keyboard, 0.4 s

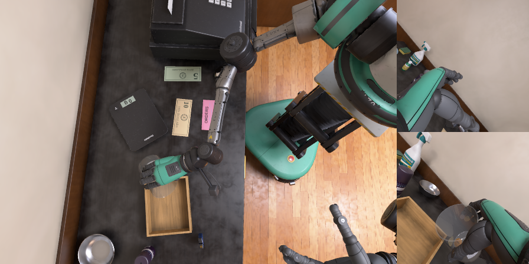R -140 835 -2, -44 89 -11, -82 -45 -35, 84, tips 14 -8 124, 21 90 126, 4 91 125, -12 88 122, -28 84 109. L 202 488 -95, -63 5 77, 77 -1 64, 96, tips 15 12 123, 21 -106 124, 4 -106 125, -13 -107 122, -28 -104 102. Camera 1005, -1 98 18, 100 1 0

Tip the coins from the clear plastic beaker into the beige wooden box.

R> a26 f15 s24 i13 q3 j9 x14
